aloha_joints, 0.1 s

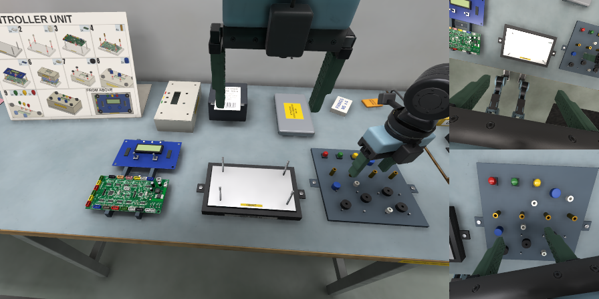R joints 117 55 -95 102 88 -84 31, 511 -305 877, 0 1 -100, 27 -96 -1, 67. L joints 144 7 -87 87 -64 97 -97, 431 -33 1118, 0 0 -100, 0 -100 0, 110. Torso joints 392. Base. Head 4 50. Camera 196 5 1291, 64 5 -77, 7 -100 0
[2.520, 0.125, -1.513, 1.523, -1.117, 1.698, -1.698, 1.00, 2.038, 0.967, -1.656, 1.785, 1.541, -1.467, 0.549, 0.61, 0.392, 0.000, 0.000, 0.000, 0.071, 0.871]

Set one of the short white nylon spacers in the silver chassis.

[2.520, 0.125, -1.513, 1.523, -1.117, 1.698, -1.698, 1.00, 2.017, 0.965, -1.661, 1.786, 1.524, -1.448, 0.553, 0.43, 0.392, 0.000, 0.000, 0.000, 0.070, 0.871]
